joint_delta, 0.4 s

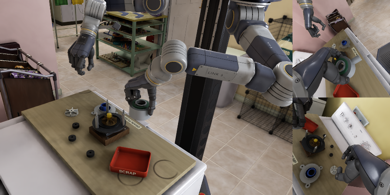R joints 57 82 -89 109 66 -60 27, 491 -159 200, 0 0 -100, 88 47 0, 16, tips 17 25 107, 17 69 108, 6 43 74, -10 40 66, -22 39 60. L joints 48 70 -84 95 97 -71 -47, 445 95 163, 1 -1 -100, -2 100 -1, 69, tips 15 -4 125, 24 -88 126, 6 -88 125, -10 -43 56, -22 -42 51. Torso joints 724. Base. Camera 913 550 567, -64 -59 -49, -71 70 7

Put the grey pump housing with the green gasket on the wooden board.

R349457469500295382834500t500499500i500500500m500500500r499500500l501500500 L574403412478440542398485t500484500i500506500m500508499r500500501l500500500 B500500500
